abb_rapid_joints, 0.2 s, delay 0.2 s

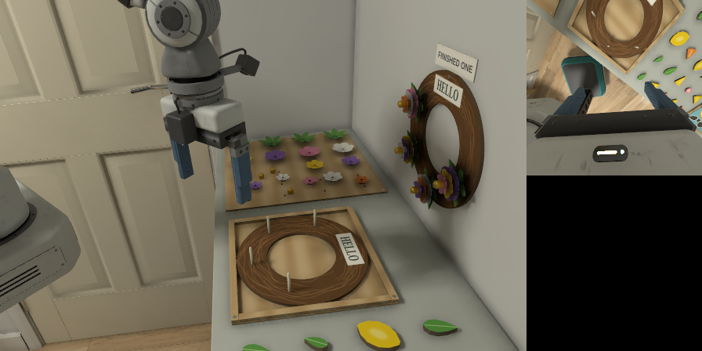R joints 60 14 116 0 50 -60, 280 -379 220, 0 0 -100, 0 -100 0, 110. Torso joints 526. Base. Camera -25 -767 499, 63 60 -50, 65 -75 -8
MoveAbsJ [59.6,13.6,116.3,0.0,50.1,-59.6], vmax, fine, tool0;
g_MoveTo 110.0;
Set_torso [525.7];
Set_base [0.0,0.0,0.0];

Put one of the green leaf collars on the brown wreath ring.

MoveAbsJ [59.2,13.6,116.3,-0.1,50.1,-59.1], vmax, fine, tool0;
Set_base [62.0,5.8,5.6];
